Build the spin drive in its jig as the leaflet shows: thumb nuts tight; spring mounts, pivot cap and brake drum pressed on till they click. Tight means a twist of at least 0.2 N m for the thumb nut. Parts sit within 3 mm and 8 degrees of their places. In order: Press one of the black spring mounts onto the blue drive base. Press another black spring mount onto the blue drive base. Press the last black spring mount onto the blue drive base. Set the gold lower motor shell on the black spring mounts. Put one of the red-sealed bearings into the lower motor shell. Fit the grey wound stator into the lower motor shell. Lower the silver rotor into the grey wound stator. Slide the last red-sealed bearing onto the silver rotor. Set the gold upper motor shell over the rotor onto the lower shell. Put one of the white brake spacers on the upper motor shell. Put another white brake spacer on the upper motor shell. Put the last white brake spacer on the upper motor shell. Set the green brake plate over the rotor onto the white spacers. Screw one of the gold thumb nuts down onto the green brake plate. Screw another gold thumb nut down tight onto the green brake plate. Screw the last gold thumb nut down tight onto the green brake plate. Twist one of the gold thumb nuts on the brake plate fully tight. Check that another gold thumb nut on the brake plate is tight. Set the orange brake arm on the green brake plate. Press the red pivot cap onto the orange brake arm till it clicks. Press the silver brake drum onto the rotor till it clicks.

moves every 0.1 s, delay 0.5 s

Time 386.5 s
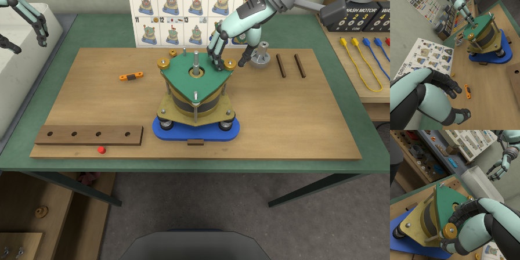C561 R519563324500600500401500490029t512518605i520560605m506560605e602527288 L427553326500600500417500444029t513482604i520441605m505440605e375518249 E500546

Rt502518494i499493498m499491496
R501499499t503528489i498489496m499486494
R501499499500504500500t502522492i498491497m499489496
R500499498500524500500t501521493
R500499498500546499500i499490497m500489496
R499499498500556500500t503522492
R499499498501558501500t506523491i498490497m500488495e496464488
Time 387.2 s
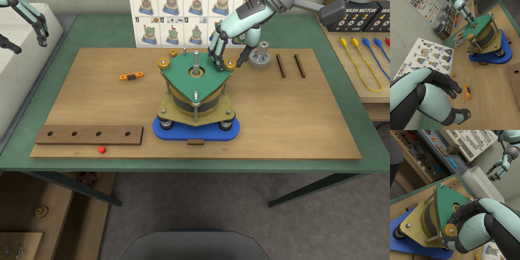C560 R519563324500600500400500490019t513524604i520555605m505556605e602527288 L427553326500600500417500444029t513482604i520441605m505440605e375518249 E500546

R499499499501558501500t508526489i498490497m499486494
R499498500501554500500t507521493i498492498m499488496
R499498500501534500500t503507499i499497500m500496499
R500498500501512500500t501499500i500501500m501500500
Rt503499500i500503500m500501500
